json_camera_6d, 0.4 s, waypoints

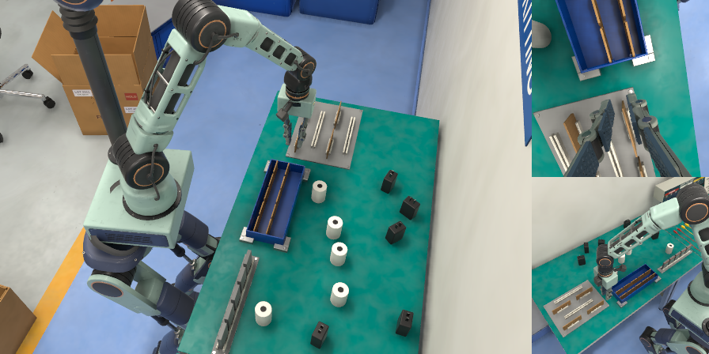R 85 -113 1507, 0 62 78, -96 -21 17, 22. Base. Camera 2000, 0 -62 -79
{"arm": {"position": [0.085, -0.113, 1.507], "rotation": [-0.266, 0.755, -0.600, -0.964, -0.205, 0.169], "gripper": 0.022}, "base": [0.000, 0.000, 0.000]}

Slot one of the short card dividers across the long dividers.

{"arm": {"position": [0.106, -0.171, 1.555], "rotation": [-0.265, 0.760, -0.594, -0.964, -0.207, 0.167], "gripper": 0.022}, "base": [0.000, 0.000, 0.000]}
